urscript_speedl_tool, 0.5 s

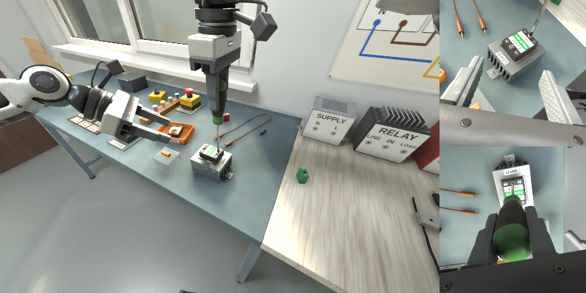R -3 156 321, 0 100 0, -44 0 -90, 29. L -138 233 324, 79 59 20, 24 0 -97, 64. Base. Head 6 42. Camera 397, 0 67 74, 100 0 0

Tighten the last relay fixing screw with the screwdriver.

speedl(in_tool([-0.004, 0.001, 0.000, 0.00, 0.00, 2.19]), a=5) # right
rq_move(211) # right
speedl(in_tool([0.000, 0.000, 0.000, 0.00, 0.00, 0.00]), a=5) # left
rq_move(106) # left
set_base([0.000, 0.000, 0.000])
set_head([0.00, 0.00])
